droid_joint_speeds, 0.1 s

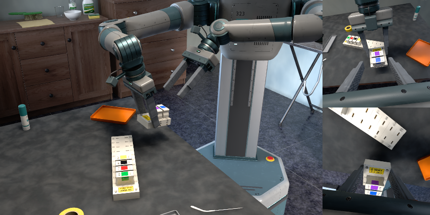R joints 83 50 -77 79 -81 100 79, 639 -372 90, -17 20 -97, -76 -65 0, 70. L joints 95 -2 -95 102 -132 60 -111, 579 -294 171, 49 -57 -66, -76 -64 -1, 72. Torso joints 604. Camera 1624 -192 614, -89 -13 -44, -13 99 -1

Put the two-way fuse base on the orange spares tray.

[-0.06, 0.33, -0.03, 0.16, 0.01, 0.22, -0.81, 0.53, 0.09, 0.14, 0.07, 0.33, 0.03, 0.15, 0.14, 0.43, 0.000]
